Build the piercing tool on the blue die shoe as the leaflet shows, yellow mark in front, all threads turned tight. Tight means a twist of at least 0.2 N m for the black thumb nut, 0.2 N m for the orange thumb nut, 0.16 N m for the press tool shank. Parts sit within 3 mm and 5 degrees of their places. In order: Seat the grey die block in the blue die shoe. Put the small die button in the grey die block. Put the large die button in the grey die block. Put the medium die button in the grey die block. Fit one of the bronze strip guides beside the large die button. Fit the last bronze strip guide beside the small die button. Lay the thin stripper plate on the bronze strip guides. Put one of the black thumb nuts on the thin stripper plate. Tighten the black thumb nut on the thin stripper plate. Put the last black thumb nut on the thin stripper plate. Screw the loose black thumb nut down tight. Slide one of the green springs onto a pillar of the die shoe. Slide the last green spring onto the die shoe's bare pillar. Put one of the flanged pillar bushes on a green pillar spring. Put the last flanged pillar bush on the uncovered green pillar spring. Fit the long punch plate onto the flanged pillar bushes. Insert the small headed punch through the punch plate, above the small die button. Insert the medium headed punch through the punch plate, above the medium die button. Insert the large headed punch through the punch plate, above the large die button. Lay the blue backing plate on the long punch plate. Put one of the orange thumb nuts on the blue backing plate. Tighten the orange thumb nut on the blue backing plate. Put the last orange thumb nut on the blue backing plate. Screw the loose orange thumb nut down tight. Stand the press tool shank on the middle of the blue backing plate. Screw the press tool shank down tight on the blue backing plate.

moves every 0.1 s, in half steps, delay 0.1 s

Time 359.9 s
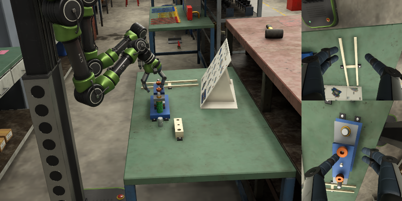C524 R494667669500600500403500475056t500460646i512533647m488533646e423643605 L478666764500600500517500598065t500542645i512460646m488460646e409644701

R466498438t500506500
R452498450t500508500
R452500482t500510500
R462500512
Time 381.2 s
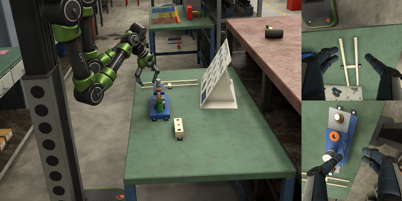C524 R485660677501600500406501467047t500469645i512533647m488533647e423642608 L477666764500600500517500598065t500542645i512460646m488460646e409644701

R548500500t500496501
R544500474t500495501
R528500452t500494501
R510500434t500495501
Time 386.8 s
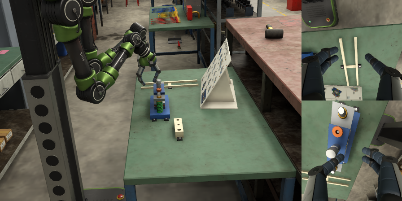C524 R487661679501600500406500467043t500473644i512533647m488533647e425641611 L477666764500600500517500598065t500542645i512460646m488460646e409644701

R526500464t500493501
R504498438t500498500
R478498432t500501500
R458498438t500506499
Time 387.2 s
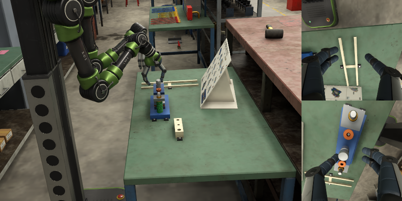C524 R494661679500600500406500467054t500462646i512533647m488533647e427641611 L478667765500600500517500598065t500542645i512460646m488460646e409644701

R452500466t500509499
R456500500t500509499
R474500534t500503500
R496500558t500499500
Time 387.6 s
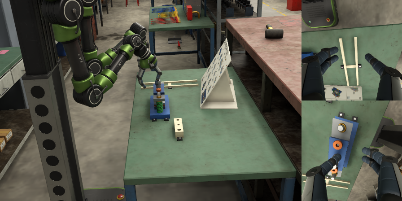C524 R487661670501600500406501467050t500466645i512533647m488533647e421643605 L477666764500600500517500598065t500542645i512460646m488460646e409644701

R516498562t500499500
R534498556t500496501
R542500530t500493501
R542500498t500491501
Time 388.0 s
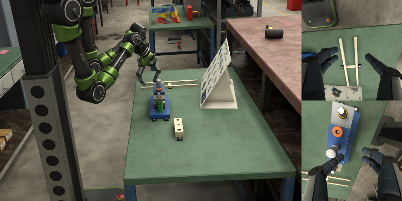C524 R487660679501600499406500467044t500472644i512533647m488533647e425641611 L477666764500600500517500598065t500542645i512460646m488460646e409644701

R524500464t500493501
R502498438
R478498432t500499500
R460500438t500504500
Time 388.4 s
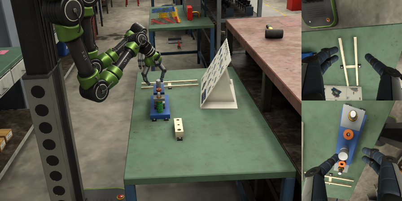C524 R494661677500600500406500466057t500459646i512533647m488533647e427641611 L478667765500600500517500598065t500542645i512460646m488460646e409644701

R452500466t500508499
R456500500t500509499
R474500534
R496500558
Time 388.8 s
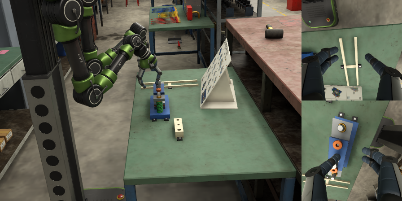C524 R487661671501600500406501467052t500464646i512533647m488533647e421643605 L477666764500600500517500598065t500542645i512460646m488460646e409644701

R506498554
R506498536t500497501
R504500516t500494501
Rt500493501
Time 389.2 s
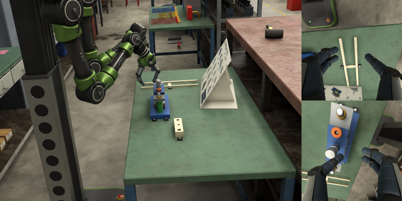C524 R487660679501600499406500467045t500471645i512533647m488533647e424642610 L477666764500600500517500598065t500542645i512460646m488460646e409644701

Rt500493501
Rt500493501
R504500498t500493501
R520500510
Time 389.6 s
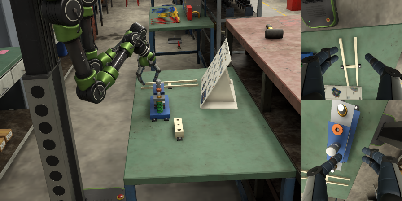C524 R487660680500600500406500466048t500468645i512533647m488533647e425642611 L477666764500600500517500598065t500542645i512460646m488460646e409644701

R534500516
R540500500
R538500482t500505500i500495500m500495500
R538498478t500512500
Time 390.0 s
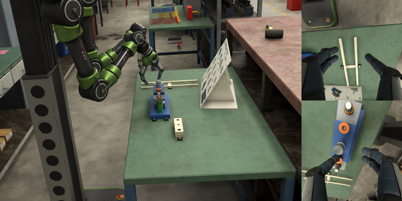C524 R490661682500600499406500466054t500462646i512533647m488533647e427641613 L477666764500600500517500598065t500542645i512460646m488460646e409644701

R538498484502494500500t500513499i500494500m500495500
R528498492500474500500t500499499i500494500m500495500
R514498496500456498500i500494500m500495500
R504498498500462498500t500505499i500498499m500498499
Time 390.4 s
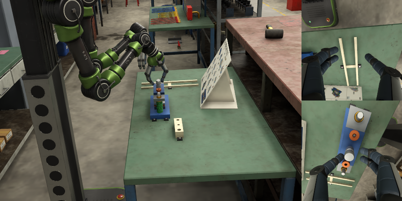C524 R497661679500600500406500465038t500473646i512528647m488528647e430640613 L477666764500600500517500598065t500542645i512460646m488460646e409644701

Rt500516497i500494498m500494498
Rt500505500i500499500m500499500
Rt500503501i500496501m500497501
Rt500497501i500497501m500497501
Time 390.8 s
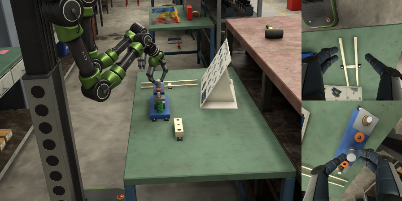C524 R499661679501600500415500447027t500478644i512522646m488522645e430641612 L477666764500600500517500598065t500542645i512460646m488460646e409644701

Ri500495500m500496500
Ri500495500m500495500
Ri500495500m500495500
Ri500495500m500496500
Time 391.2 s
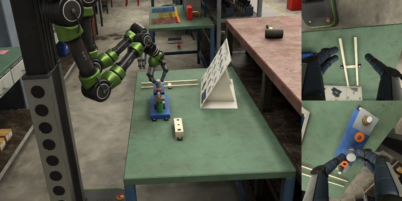C524 R498661679501600500415500447026t500476645i512518647m488519646e430641612 L477666764500600500517500598065t500542645i512460646m488460646e409644701

Ri500495500m500495500
Ri500495500m500495500
Ri500500499m500495500
Rt500505499i500495498m500496499
Rt500514496i500489496m500491496
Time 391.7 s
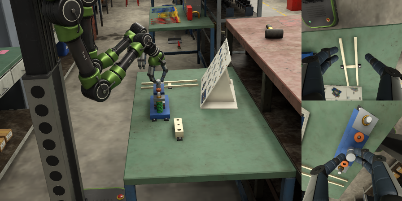C524 R498661679501600500415500447021t500475645i512513647m488513647e430641612 L477666764500600500517500598065t500542645i512460646m488460646e409644701

Rt500522491i500482492m500484492
Rt500523489i500480490m500481490
Rt500516493i500485493m500486493
Rt500514495i500487495m500488495
Rt500516494i500485494m500486494
Rt500515494i500486494m500487494
Rt500514495m500488495
hold
R498498498500510500500t500515494m500487494
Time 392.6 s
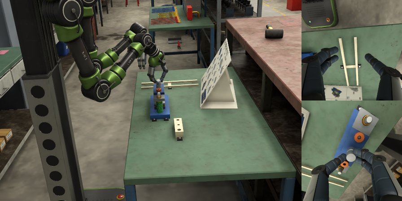C524 R498661679500600500415500447015t500480644i512512646m488512646e430641612 L477666764500600500517500598065t500542645i512460646m488460646e409644701

R498498498500530500500t500514495m500488495
R498498498502546500500
R498498498502554500500t500517494i500484493m500486494
R498498498500556498500t500519492i500483492m500483493
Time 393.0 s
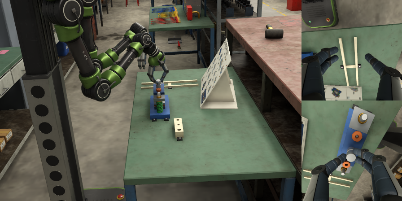C524 R498661679500600500407500463015t500480644i512511646m488512646e430640613 L477666764500600500517500598065t500542645i512460646m488460646e409644701

R498498498500556498500t500521491i500481491m500481492
R498498498500546498500m500481491
R500496500500528500500
hold
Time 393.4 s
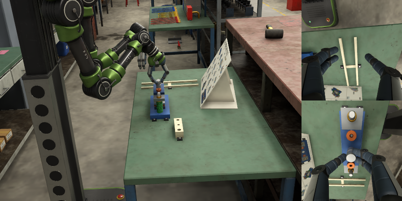C524 R498661679501600500400501491014t500480644i512510646m488513646e430640616 L477666764500600500517500598065t500542645i512460646m488460646e409644701

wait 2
Rt500515494i500488494m500486494
Rt500504499i500496499m500496499
Rt500499500i500501500m500501500
R498498498t500498500i500502500m500502500
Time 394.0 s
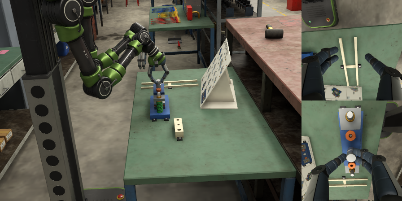C524 R498661679500600500400500494016t500479644i512511646m488514647e431639616 L477666764500600500517500598065t500542645i512460646m488460646e409644701

Rt500497500i500503500m500502500
Rt500496500i500503499m500502499
Rt500497500m500502499
Rt500501500
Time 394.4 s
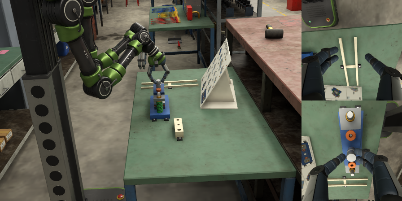C524 R499661679500600500400500495023t500476644i512514646m488517646e431639616 L477666764500600500517500598065t500542645i512460646m488460646e409644701

Rt500504500m500501500
Rt500503500i500505500m500505500
R498498498t500500501i500507501m500505501
hold
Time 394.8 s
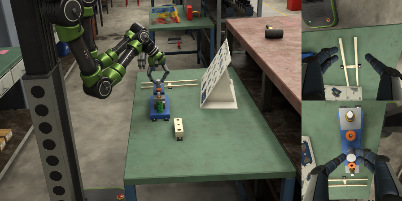C524 R498661679500600500400500495023t500478644i512516645m488519646e431639616 L477666764500600500517500598065t500542645i512460646m488460646e409644701

hold
R498476498m500501500
R498450498t500499500i500501500
R498418496500502500500i500501500
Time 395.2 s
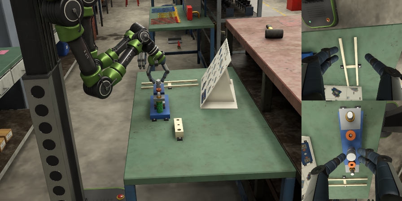C524 R498660679500600500400500495028t500477645i512522646m488522647e431639617 L477666764500600500517500598065t500542645i512460646m488460646e409644701

R498396494500504500500
R498378496
R498374500500500500500
R496392500
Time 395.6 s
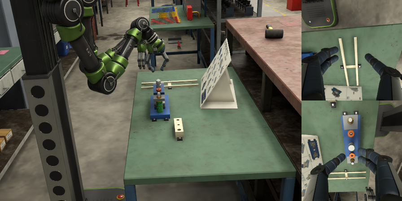C524 R498644679500600500400500496030t500476645i512523646m488523647e436637622 L477666764500600500517500598065t500542645i512460646m488460646e409644701

R496420500500498500500
R496454498500498500500
R498478498
hold
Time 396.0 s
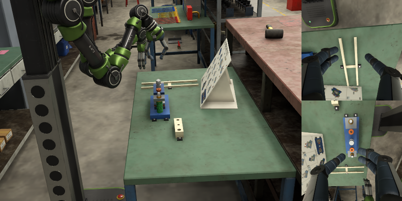C524 R498629679501600500400501495030t500476645i512523646m488523647e441632629 L477666764500600500517500598065t500542645i512460646m488460646e409644701

hold
hold
hold
hold
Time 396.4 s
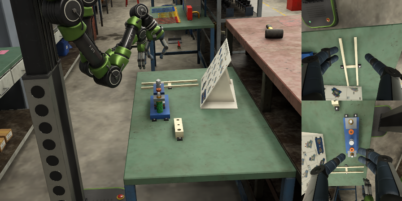C524 R498628679500600500400500495030t500476645i512523646m488523647e441632629 L477666764500600500517500598065t500542645i512460646m488460646e409644701

hold
hold
hold
hold
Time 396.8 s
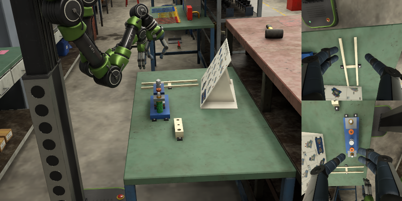C524 R498628679500600500400500495030t500476645i512523646m488523647e441632629 L477666764500600500517500598065t500542645i512460646m488460646e409644701

done
